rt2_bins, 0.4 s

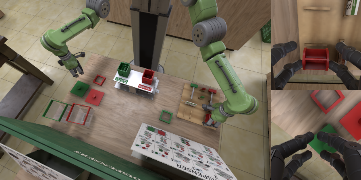R 474 -279 913, 0 1 -100, 71 71 1, 3, tips 18 -10 147, 18 10 147, -18 15 147, -18 -15 147. L 474 528 850, 1 -1 -100, -100 1 -1, 63, tips 18 40 147, 18 -39 147, -18 -29 147, -18 29 147. Base. Camera 743 217 1575, -37 -17 -91, -34 94 -4

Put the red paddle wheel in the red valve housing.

0 128 128 128 128 128 128 247 128 128 128 128 128 128 128 128 128 128 128 128 128 128 146 128 128 128 127 128 128 128 128 128 128 128 128 128 128 128 128 128 128 128
